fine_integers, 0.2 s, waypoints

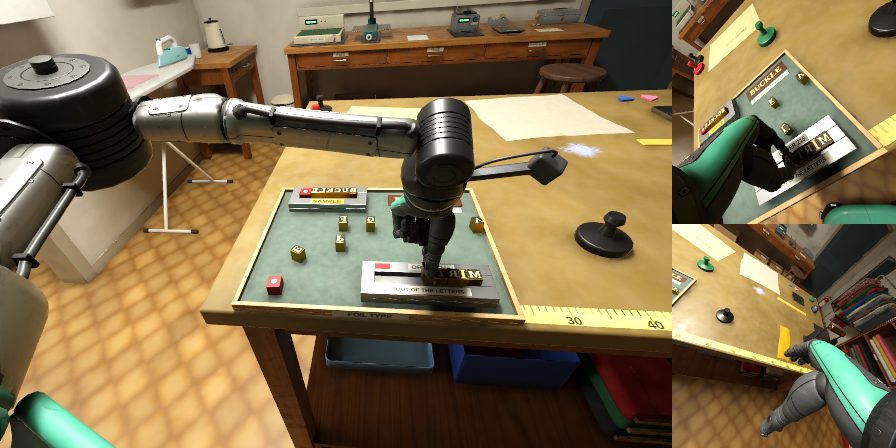R 415 -419 343, 0 0 -100, 100 0 0, 96, tips 15 -12 123, 21 106 124, 4 106 125, -13 107 122, -28 104 102. L 492 79 57, -22 -8 -97, -92 -31 23, 7, tips 15 -31 124, 15 -61 125, 7 -45 63, -10 -42 56, -22 -42 51. Base. Head 26 31. Camera 149 39 401, 69 38 -62, 43 -90 -7
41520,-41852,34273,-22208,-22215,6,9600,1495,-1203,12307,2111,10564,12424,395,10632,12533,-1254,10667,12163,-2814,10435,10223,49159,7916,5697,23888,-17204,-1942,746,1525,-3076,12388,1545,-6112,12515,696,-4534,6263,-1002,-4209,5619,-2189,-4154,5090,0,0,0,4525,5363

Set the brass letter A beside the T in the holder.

41516,-41871,34241,-22209,-22215,4,9600,1492,-1200,12307,2112,10562,12425,393,10631,12533,-1256,10666,12164,-2815,10434,10224,49462,8043,5558,23891,-17206,-1932,0,1695,-4722,11848,1821,-4476,11918,694,-4537,6256,-1050,-4161,5689,-2110,-4040,5211,3,-37,-11,4520,5364
